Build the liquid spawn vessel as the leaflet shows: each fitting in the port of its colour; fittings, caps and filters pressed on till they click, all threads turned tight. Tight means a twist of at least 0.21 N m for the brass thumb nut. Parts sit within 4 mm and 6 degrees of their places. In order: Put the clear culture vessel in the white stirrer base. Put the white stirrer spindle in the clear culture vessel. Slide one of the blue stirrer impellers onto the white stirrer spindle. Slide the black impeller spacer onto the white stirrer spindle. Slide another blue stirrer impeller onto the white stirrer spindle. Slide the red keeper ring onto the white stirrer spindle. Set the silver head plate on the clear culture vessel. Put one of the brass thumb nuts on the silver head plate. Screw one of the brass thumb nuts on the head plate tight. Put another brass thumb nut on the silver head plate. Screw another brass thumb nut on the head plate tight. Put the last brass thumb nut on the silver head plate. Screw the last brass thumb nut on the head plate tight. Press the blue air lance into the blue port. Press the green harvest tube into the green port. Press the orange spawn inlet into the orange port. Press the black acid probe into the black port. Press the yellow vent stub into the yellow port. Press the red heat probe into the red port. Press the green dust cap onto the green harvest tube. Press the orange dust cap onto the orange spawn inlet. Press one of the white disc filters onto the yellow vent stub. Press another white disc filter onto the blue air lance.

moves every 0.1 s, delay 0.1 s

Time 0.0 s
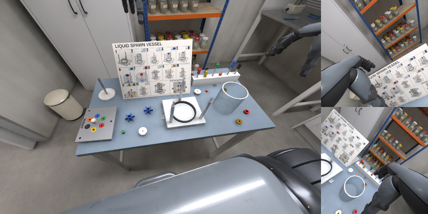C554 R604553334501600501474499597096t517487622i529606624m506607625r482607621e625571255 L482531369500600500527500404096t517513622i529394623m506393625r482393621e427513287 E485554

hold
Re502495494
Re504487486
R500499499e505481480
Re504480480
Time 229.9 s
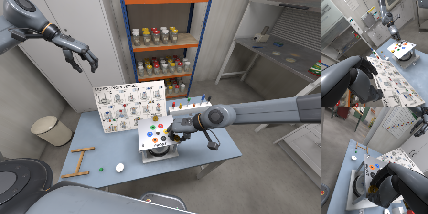C549 R520620309494600502409494541019t515528623i525563625m506565625r487542557e607518272 L418566364500600500401500483040t516482623i526425625m506425625r487460567e386538281 E510548

hold
R502500500500500500500
hold
hold
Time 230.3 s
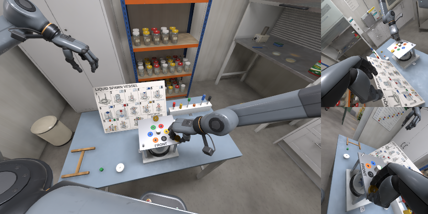C549 R521619309494600503413494548019t516528623i525563625m506565625r487542557e606516273 L418567364500600500401500483040t516482623i526425625m506425625r487460567e386538281 E510548

R501500500500498499500t503520494i499490497m500489496r500501500
R501500500500497500500t500503499i500498499m500498499r500501500
R501500500500497500500t500499500i500501500m500501500r500499500
R501500500500497500500t500499500i500501500m500502500r500499500
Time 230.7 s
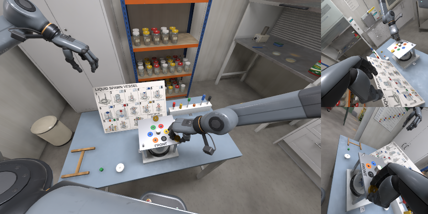C549 R521619309494600502411494546021t516527623i525564625m506566625r486543557e608518272 L418567364500600500401500483040t516482623i526425625m506425625r487460567e386538280 E510548

R500501500500493500500t500498500i500501500m500502500
R500500499500487500500t499498500i500502500m500502500
R500500500500476500500t500494500i501508500m500506500r500499503
R501500501500466501500i501506500m500504500r500499505
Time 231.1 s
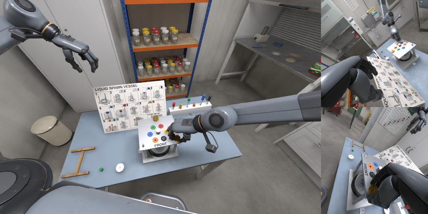C549 R521620309495600502405495531027t516524623i525567625m506569625r487542557e614529271 L418567364500600500401500483040t516482623i526425625m506425625r487460567e386538281 E510548

R501500501500460501500t501497500r500499505
R500500500500452501500t501500500r500499506
R499500500500446501500r500500505e475517533
R499500501500444501500
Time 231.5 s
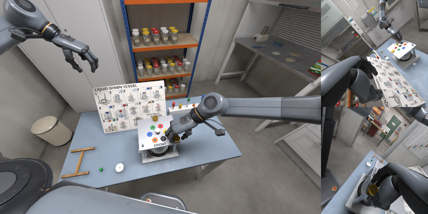C549 R521620309495600498406494466035t517521623i526572625m506572625r487540564e610542279 L418566364500600500401500483040t516482623i526425625m506425625r487460567e386538281 E510548

R499499501501443500500
R500500500501443500500
R501500500501442500500
R501500501501442499500e452495526
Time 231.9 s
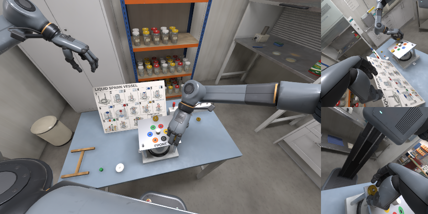C549 R521619309496600495464494407034t517521623i526572625m506572625r487540566e593545293 L418566364500600500401500483040t516482623i526425625m506425625r487460567e386538280 E510548

R500500501501442498500
R499501501501443499500
R500501501501443499500
R501500501502443499500e466481506
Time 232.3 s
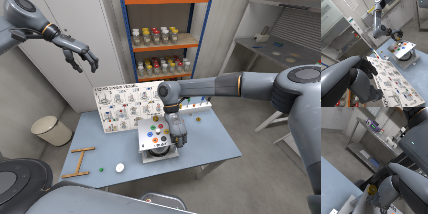C549 R521620310501600494547494412034t517521623i526572625m506572625r487540566e575542300 L418567364500600500401500483040t516482623i526425625m506425625r487460567e386538280 E510548

R501500500502443499500
R500500500501442500500
R500500501501442500500
R500500500501443500500
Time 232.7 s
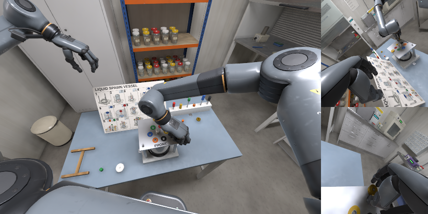C549 R521620310505600499599495491034t517521623i526572625m506572625r487540566e567532300 L418567364500600500401500483040t516482623i526425625m506425625r487460567e386538281 E510548

R500500500501444500500e499472492
R501500500500444500500
R501499499500444500500
R500499498500443501500
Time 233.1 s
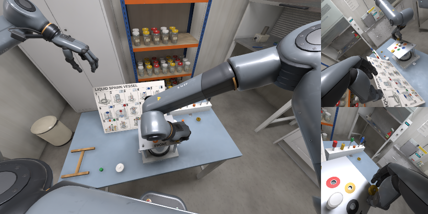C549 R521620311504600503579495561034t517521623i526572625m506572625r487540566e570520296 L418566364500600500401500483040t516482623i526425625m506425625r487460567e386538281 E510548

R501500498500444501500
R501500499500444501500e536476475
R501499499500444501500
R500499499500444501500
